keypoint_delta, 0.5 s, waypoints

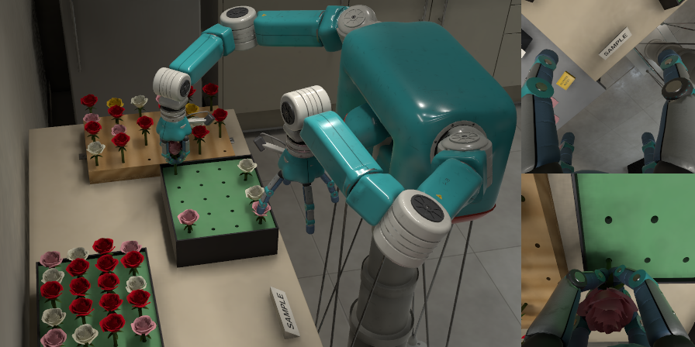R -176 1179 1591, 0 100 -1, -54 -1 -84, 1, tips 0 -6 123, 8 0 123, 0 8 123, -7 0 123. L 101 954 1155, 0 100 0, -26 0 96, 126, tips 0 73 123, 73 0 123, 0 -73 123, -73 0 123. Base. Camera 1259, 2 61 79, 100 -3 0

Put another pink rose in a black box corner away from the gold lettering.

R502536500498500497503500505t501512492i485499491m503481487r519499487 L500500500
